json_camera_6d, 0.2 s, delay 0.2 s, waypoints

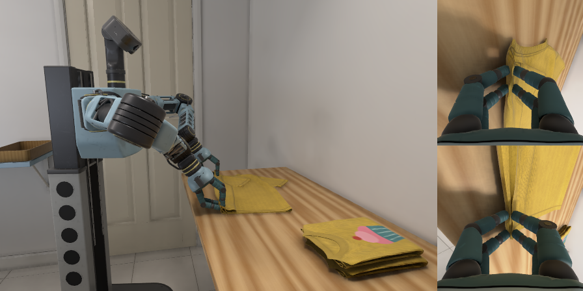R 2 187 885, 59 79 16, 81 -59 -6, 1, tips 19 -9 128, 19 8 129, -19 10 129, -19 -7 129. L -15 128 1236, 59 79 17, 81 -59 -6, 0, tips 18 10 129, 19 -7 128, -19 -8 129, -19 9 129. Base. Camera 1140, 0 -99 -17
{"right": {"position": [0.002, 0.187, 0.885], "rotation": [-0.051, -0.166, 0.985, 0.806, -0.589, -0.058], "gripper": 0.001, "thumb": [0.019, -0.009, 0.128], "index": [0.019, 0.008, 0.129], "middle": [-0.019, 0.010, 0.129], "ring": [-0.019, -0.007, 0.129]}, "left": {"position": [-0.015, 0.128, 1.236], "rotation": [-0.052, -0.170, 0.984, 0.807, -0.588, -0.059], "gripper": 0.000, "thumb": [0.018, 0.010, 0.129], "index": [0.019, -0.007, 0.128], "middle": [-0.019, -0.008, 0.129], "ring": [-0.019, 0.009, 0.129]}, "base": [0.000, 0.000, 0.000]}

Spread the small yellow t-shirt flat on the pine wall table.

{"right": {"position": [-0.014, 0.191, 0.884], "rotation": [-0.047, -0.164, 0.985, 0.854, -0.518, -0.045], "gripper": 0.000, "thumb": [0.018, 0.011, 0.117], "index": [0.019, -0.022, 0.108], "middle": [-0.019, -0.022, 0.108], "ring": [-0.019, 0.022, 0.107]}, "left": {"position": [-0.031, 0.132, 1.234], "rotation": [-0.049, -0.167, 0.985, 0.851, -0.524, -0.046], "gripper": 0.000, "thumb": [0.019, -0.010, 0.118], "index": [0.019, 0.023, 0.108], "middle": [-0.019, 0.022, 0.108], "ring": [-0.019, -0.023, 0.108]}, "base": [0.000, 0.000, 0.000]}
